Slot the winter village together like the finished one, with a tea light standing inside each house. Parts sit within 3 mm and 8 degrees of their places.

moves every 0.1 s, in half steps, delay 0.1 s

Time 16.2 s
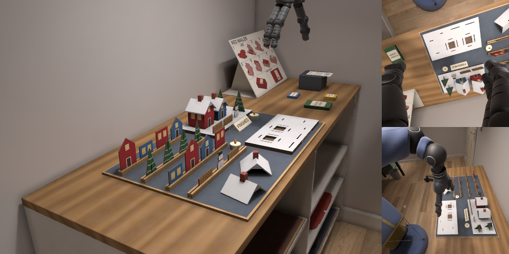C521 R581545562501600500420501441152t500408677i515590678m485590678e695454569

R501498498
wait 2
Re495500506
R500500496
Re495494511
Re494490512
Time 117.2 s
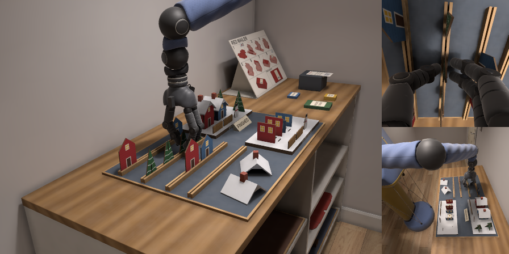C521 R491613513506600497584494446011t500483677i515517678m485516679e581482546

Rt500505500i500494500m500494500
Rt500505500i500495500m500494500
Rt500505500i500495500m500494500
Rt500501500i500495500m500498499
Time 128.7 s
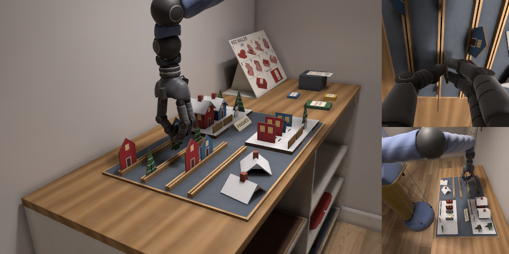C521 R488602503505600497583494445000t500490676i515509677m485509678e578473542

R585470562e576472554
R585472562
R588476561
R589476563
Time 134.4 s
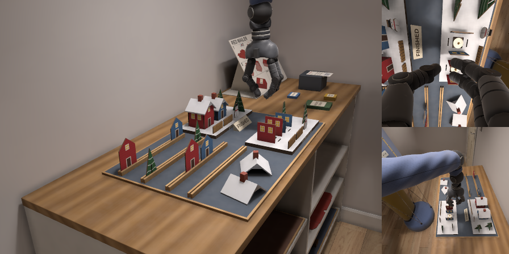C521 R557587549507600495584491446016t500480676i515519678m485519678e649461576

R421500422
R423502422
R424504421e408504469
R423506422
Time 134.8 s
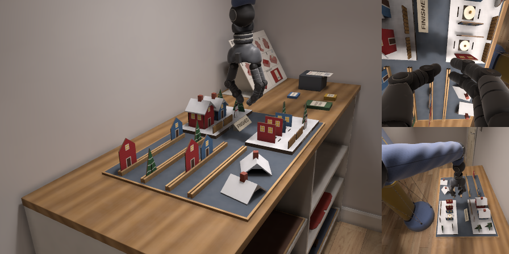C521 R539588531507600496584492446016t500480676i515519678m485519678e624461569

R424508421
R424514421501500503500
R425518423
R425522426e410520452
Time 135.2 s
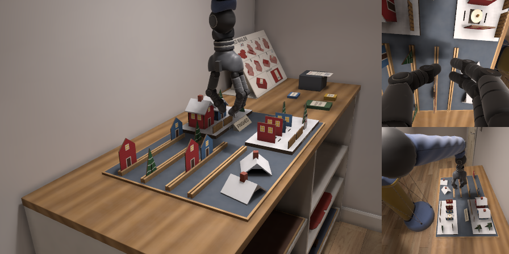C521 R524590517506600496584493446016t500480676i515519678m485519678e610463563

R433532430502502501500
R449540447
R472548468
R490544488
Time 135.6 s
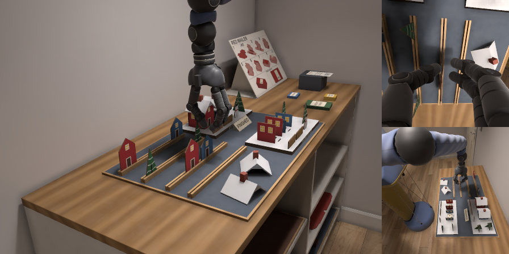C521 R510597503506600497583493445016t500480676i515519678m485519678e592467553

R500538496
R501528498
R499518497
R500508496
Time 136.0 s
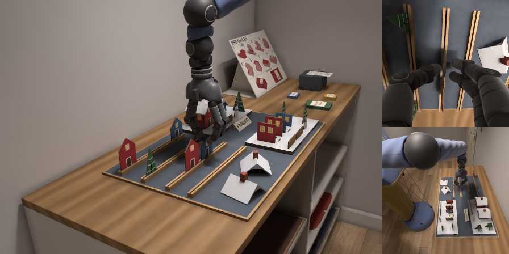C521 R508606502506600497583494445016t500480676i515519678m485519678e589473552

R502502496
hold
hold
Rt500504500i500496500m500496500
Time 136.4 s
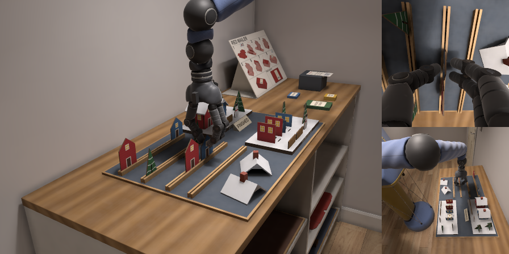C521 R508607502506600497583494445016t500480676i515519678m485519678e589475552

Rm500495500
Rt500504500i500495500
Rt500504500i500495500m500495500
Rt500504500i500495500m500495500
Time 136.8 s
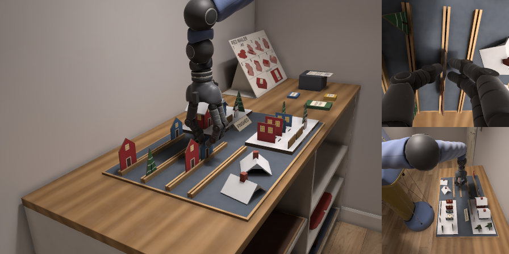C521 R508607502506600497583494445009t500484676i515515678m485515678e589475552

Rt500504500i500495500m500495500
Rt500504500i500495500m500495500
Rt500503499i500497499m500497499
Rt500513494i500491496m500490496
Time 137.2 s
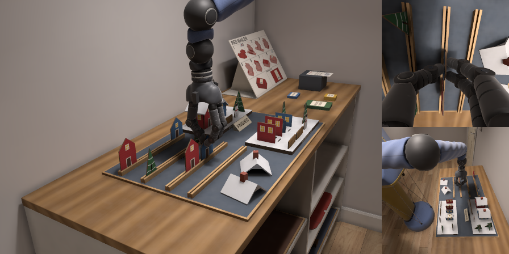C521 R508607502506600497583494445000t500487677i515510678m485510679e589474552

Rt500522489i500484492m500484492
Rt500524487i500482491m500482491
R499496497t500524487i500481491m500480490
R499492497
R500478496
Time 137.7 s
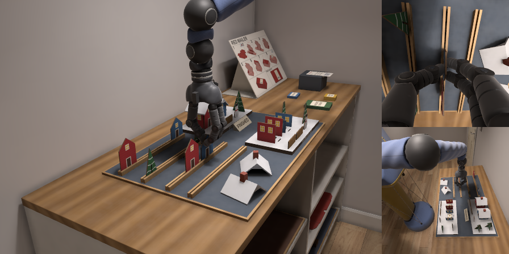C521 R508607502506600497583494445000t500490676i515509677m485509678e589475552

R505462498
R527446514e530464515
R551438528
R569442540
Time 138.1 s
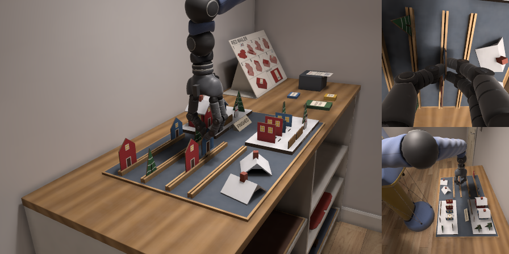C521 R510601503506600497583494445000t500490676i515509677m485509678e593470554

R580452545
R584460547499500497500
R584464547e586478539
R585470548e587478536
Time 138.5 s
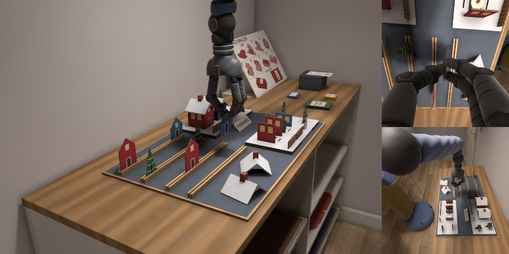C521 R526590513505600497583494445000t500490676i515509677m485509678e610463563

R585472548
R587474549499500497500
R586476551
R588482552e596496527
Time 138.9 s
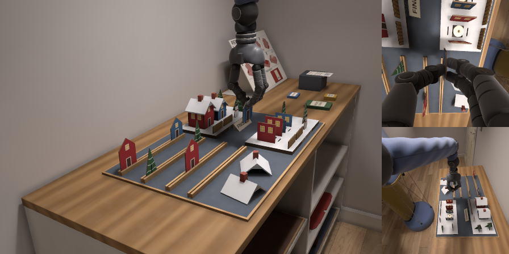C521 R544585523505600497583494445000t500490676i515509677m485509678e630459571

R587486549e598498523
R587488549499498497500e597504520
R588494552e601510518
R588502552e598514514
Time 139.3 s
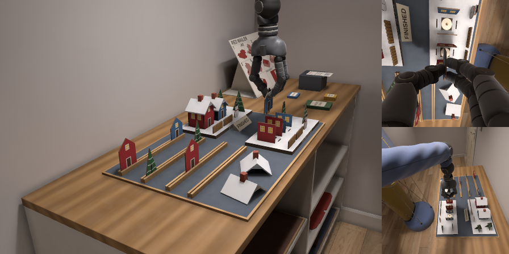C521 R563582535506600496584493446000t500490676i515509677m485509678e652459576

R584516547e595522512
R569538540
R553562529
R529572515
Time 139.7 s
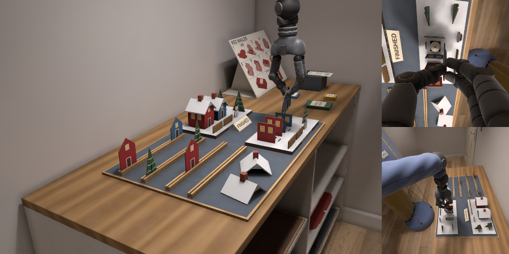C521 R582588546507600495584492446000t500490676i515509677m485509678e673465579

R510568503501500498500
R499552497e487522504
R497534496
R502514496
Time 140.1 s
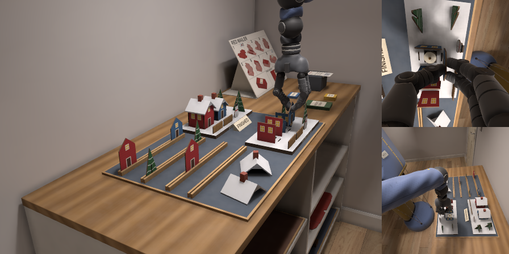C521 R584600548508600495584491446000t500490676i515509677m485509678e672470580

hold
hold
hold
hold
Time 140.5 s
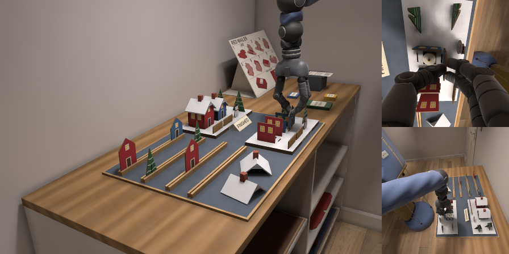C521 R584602548508600496584491446000t500490676i515509677m485509678e671471580

hold
R499498497
hold
R499496497
hold
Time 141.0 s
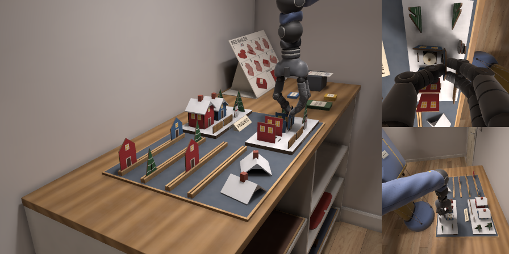C521 R584602548507600496584491446000t500490676i515509677m485509678e671471580

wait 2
R499498497
R496502500500502500500
R495504502
R497504501
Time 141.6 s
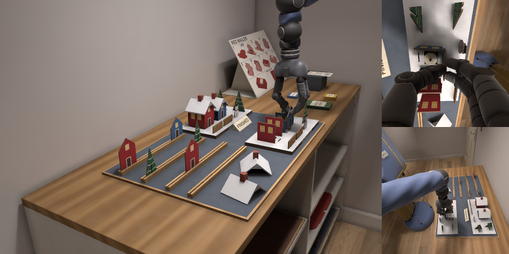C521 R583603548507600495583491445000t500490676i515509677m485509678e670471580

R501504498
R502506496
R502508496
R502510496
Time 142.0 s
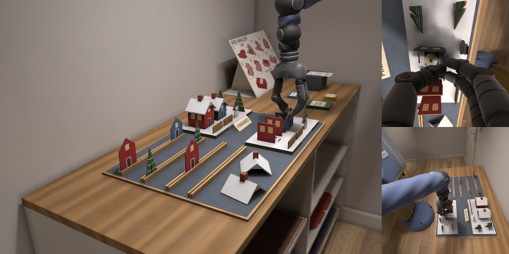C521 R583605548507600495583491445000t500490676i515509677m485509678e670472580

R501510498
R499506497
hold
hold
Rt500512495i500490496m500490496
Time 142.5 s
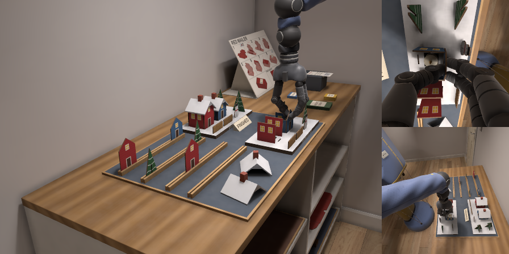C521 R583606548508600495583491445000t500490676i515509677m485509678e669473580

R499498497t500499500i500499500m500499500
Rt500499500i500501500m500501500
R500494496t500498500i500503500m500503500
R500478496t500497500i500504500m500504500
R497456496t500493500i500508500m500508500
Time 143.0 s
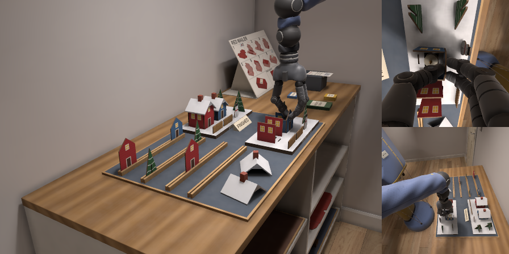C521 R583606548508600495583491445001t500487676i515511678m485511678e669473580

R479434496e496470495
R456424493e474460494
R428432492e442464491
R408450491t500499500e420472489
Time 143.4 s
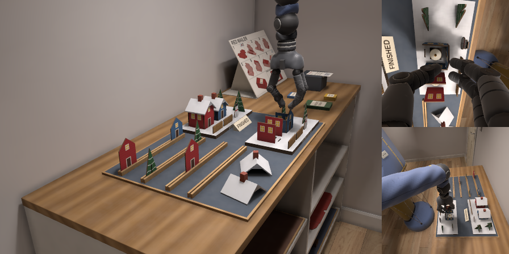C521 R579594548507600496583492445015t500480676i515518678m485518678e668466579

R397464490500500500500e409478485
R395468491
R395470491
R395474489
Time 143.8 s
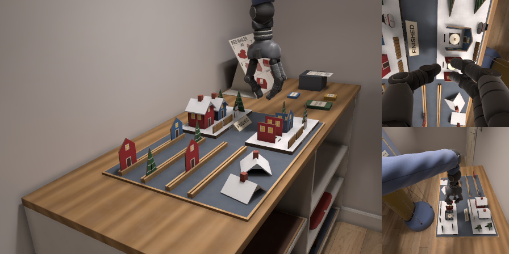C521 R558586547507600495583491445017t500480676i515519678m485519678e649461576

R394478488
R393480490503500504500e404494469
R393482490e405494465
R393486490e409496463
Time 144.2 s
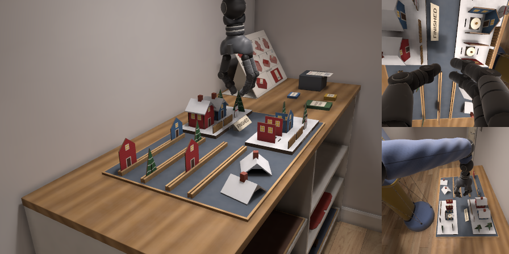C521 R535582545507600495583491445017t500480676i515519678m485519678e629458570

R393490490
R393494490
R393500490
R394504493
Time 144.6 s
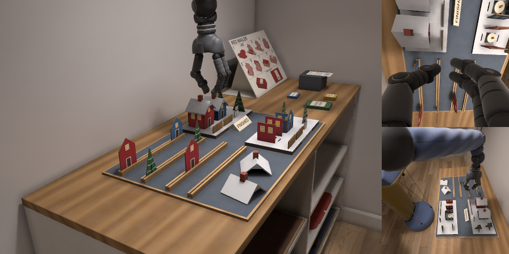C521 R512580544507600496583492445017t500480676i515519678m485519678e609458561

R395516491503498504500
R403530491
R429558493
R460582495
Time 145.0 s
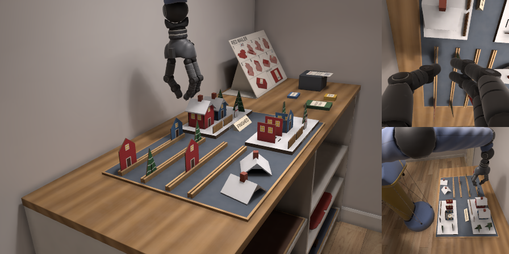C521 R489584542506600496584492446017t500480676i515519678m485519678e589463550

R485590499e469562486
R498580499e479552492
R504558497
R504540497
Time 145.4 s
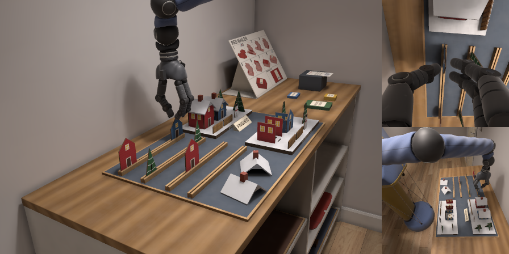C521 R484602542506600496584493446017t500480676i515519678m485519678e581474546

R501518498
hold
hold
hold
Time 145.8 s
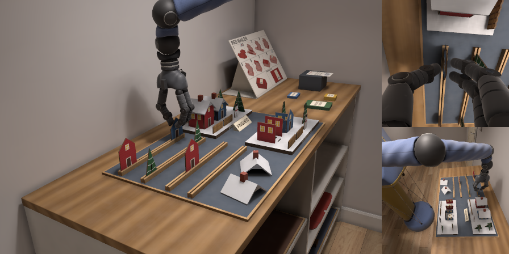C521 R484608542505600497584494446017t500480676i515519678m485519678e581478546

hold
hold
R504496497
hold
hold
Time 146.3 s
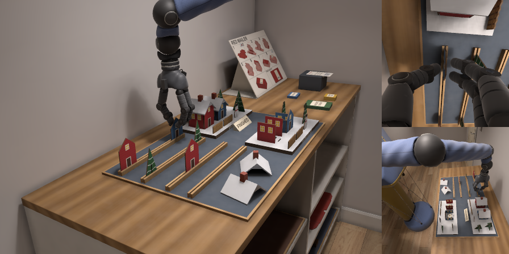C521 R484607542505600497584494446017t500480676i515519678m485519678e581478546

hold
Rt500505500i500495500m500495500
hold
Ri500495500m500495500
Rt500505500i500495500m500494500
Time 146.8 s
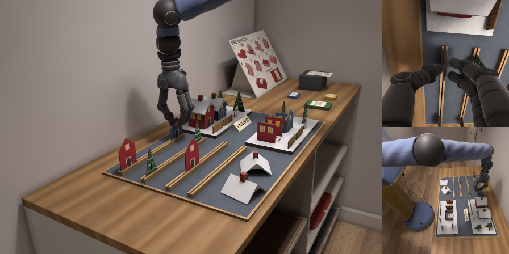C521 R484607542505600497584494446009t500484676i515515678m485515678e581478546

Ri500495500m500495500
R501498498t500504500i500495500m500494500
Rt500502500i500495500
Rt500509496i500494497m500493497
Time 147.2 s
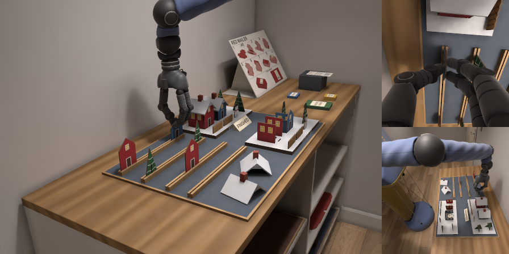C521 R484607542505600497584494446000t500487677i515510678m485510679e581478546

R502498496t500518491i500488494m500487493
Rt500525486i500482490m500481490
hold
R501494498
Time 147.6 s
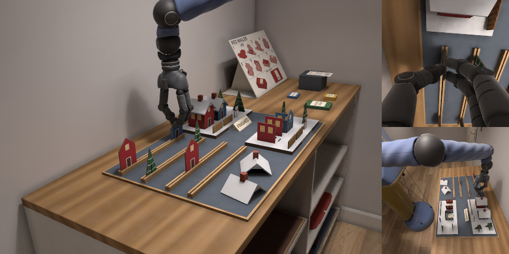C521 R484608542505600497584494446000t500489676i515509677m485508678e581478546

R501484498
R502468496m500481491
R508446497
R522422500
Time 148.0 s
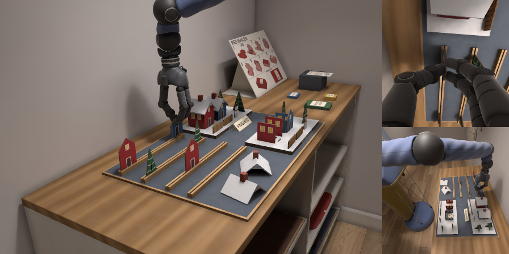C521 R485604542505600497584494446000t500489676i515509677m485508678e582476547

R546416506
R572428512
R588448516e572462544
R597464516499500497500
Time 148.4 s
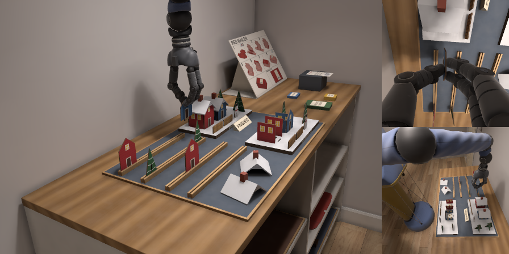C521 R496588545505600497584495446000t500489676i515509677m485508678e593466553

R602478516
R605490518
R604496517
R604502517
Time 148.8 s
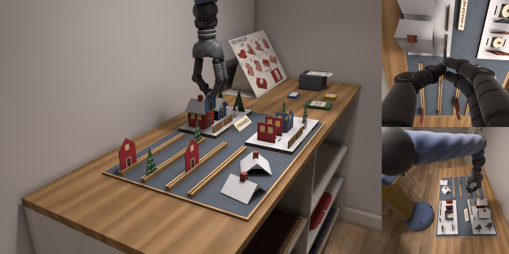C521 R517584549505600497584494446000t500489675i515509677m485508678e612460564

R604508517e586502535
R604512517
R603514514499502497500
R602520516
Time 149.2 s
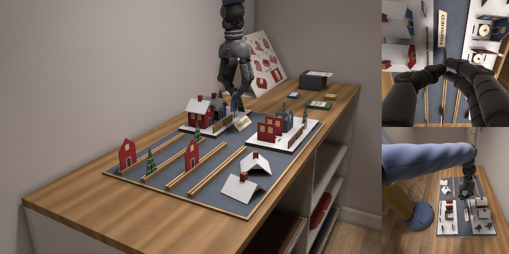C521 R539587553505600497584494446000t500489675i515509677m485508678e632460572

R601526518499500497500
R599532517
R586538512e572520517
R569542510
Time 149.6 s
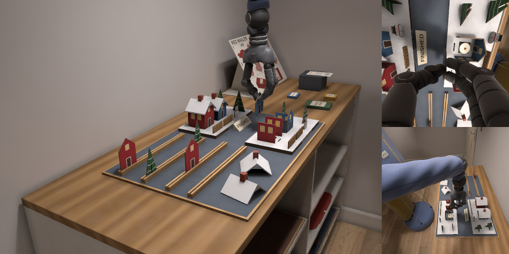C521 R560593557506600497584493445000t500489675i515509677m485508678e651464577

R545540505
R522534500
R507522499
R501508498
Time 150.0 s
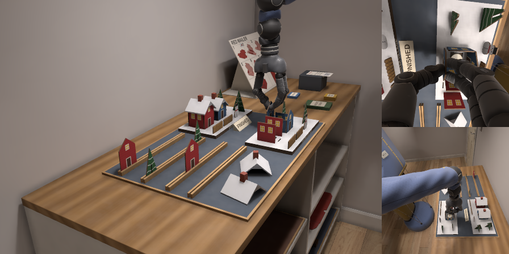C521 R568602558506600496584493446000t500489675i515509677m485508678e659469579

hold
hold
hold
hold
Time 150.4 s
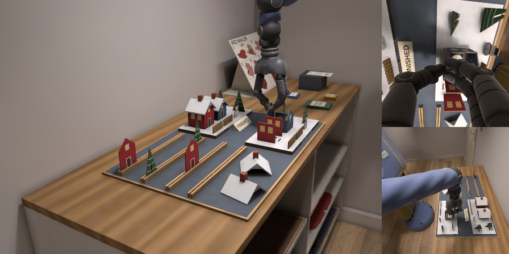C521 R568602558507600496584493446000t500489675i515509677m485508678e659469579

hold
R497496496
hold
hold
hold
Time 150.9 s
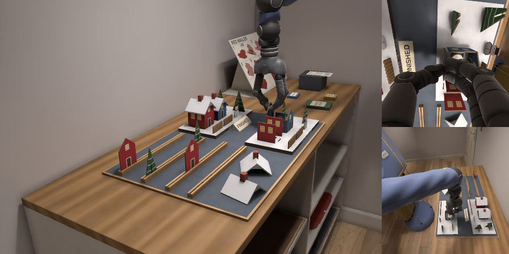C521 R568602558507600496584492446000t500489675i515509677m485508678e659469579

R504500497
R507502495498500499500
R508504493497498501500
R505504494
R503504495
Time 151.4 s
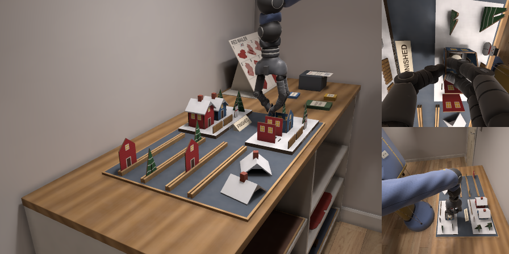C521 R569603558506600495584492446000t500489675i515509677m485508678e660470579

R499504497
R499506497
R501508498
R501510498
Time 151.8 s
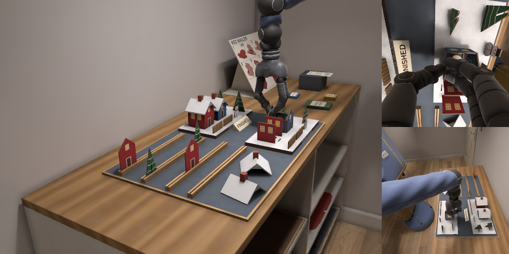C521 R569605557506600495584492446000t500489675i515509677m485508678e659471579

R501508498
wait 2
R500500496t500512495i500491497m500490496
R500498496t500499500i500499500m500499500
Rt500499500i500501500m500501500
